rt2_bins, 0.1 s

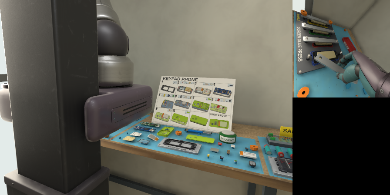R 426 396 894, 0 0 -100, 70 71 0, 19, tips 15 29 125, 24 63 125, 6 63 126, -10 43 56, -22 42 51. Base. Camera -334 -307 1130, 89 43 -17, 44 -90 2

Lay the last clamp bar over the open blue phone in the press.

0 128 134 128 128 128 143 245 128 128 128 128 128 128 128 128 128 128 128 128 128 128 128 128 128 128
